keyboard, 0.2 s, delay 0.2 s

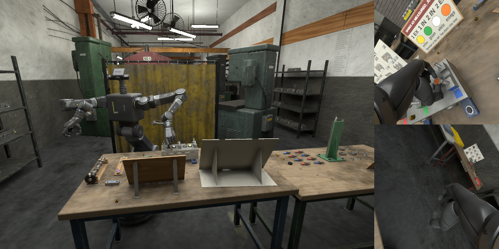R -784 387 1156, -8 99 8, -68 0 -73, 18, tips 17 24 107, 17 70 108, 6 43 74, -10 40 66, -22 39 60. L -136 485 1203, 10 99 2, -14 0 99, 10, tips 18 -29 107, 18 -64 108, 6 -45 64, -10 -41 58, -21 -41 52. Base. Camera 590, 0 26 97, 100 1 0

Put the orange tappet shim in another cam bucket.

L> a1 f1 x10
